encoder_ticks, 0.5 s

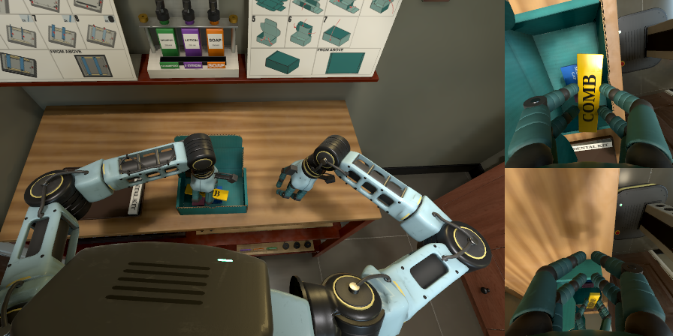R joints 54 74 -60 121 -87 76 49, 401 -226 906, 1 34 -94, -99 11 3, 6, tips 18 -11 131, 19 11 131, -19 11 131, -19 -11 131. L joints 72 19 -82 99 74 -95 65, 417 9 882, -1 1 -100, -97 23 2, 27, tips 19 22 130, 19 -21 130, -19 -22 130, -19 21 130. Torso joints 676. Base. Camera 89 -58 1637, 47 -9 -88, -8 -100 6
2667,2887,1360,3421,1063,2916,2609,6,18,-11,131,19,11,131,-19,11,131,-19,-11,131,2871,2265,1118,3171,2895,963,2784,27,19,22,130,19,-21,130,-19,-22,130,-19,21,130,676,0,0,2048

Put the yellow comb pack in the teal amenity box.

2666,2888,1360,3421,1065,2915,2608,6,18,-11,132,19,11,132,-19,11,131,-19,-11,131,2828,2214,1060,3035,2836,1063,2720,12,19,13,128,19,-7,126,-19,-8,126,-19,7,126,675,0,0,2048
